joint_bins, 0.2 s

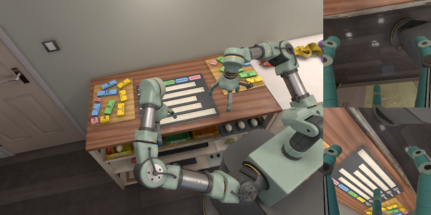R joints 122 14 -79 95 -105 132 130, 383 -13 272, 0 0 -100, 0 100 0, 132, tips 0 -79 147, 62 36 150, -62 36 150. L joints 138 51 -106 91 -117 145 -106, 425 337 288, 0 0 -100, 0 -100 0, 142, tips 0 82 147, 71 -41 147, -71 -41 147. Torso joints 263. Base. Camera -30 520 1041, 56 -26 -79, -53 -84 -10

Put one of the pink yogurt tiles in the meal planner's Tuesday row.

128 128 128 128 128 128 128 192 128 130 128 122 124 128 134 124 128 128 128 128 128 128 128 128 255 128 128 128 128 128 128 128 128 128 128 128 128 128
